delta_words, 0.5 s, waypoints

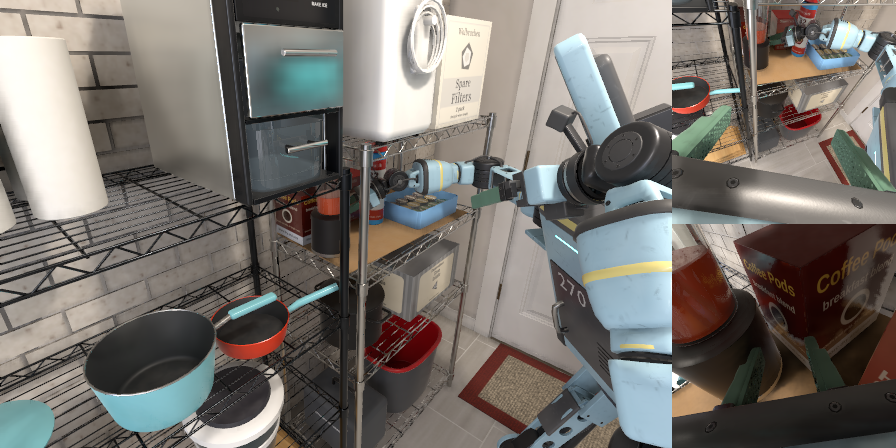R 14 456 1142, -88 44 -20, -22 0 98, 45. L 281 208 564, -26 50 82, 96 5 27, 110. Camera 663, 0 41 91, 100 0 0

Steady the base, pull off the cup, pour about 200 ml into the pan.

R left 2 down 2 near 1 tipaway 0 close 18 L right 0
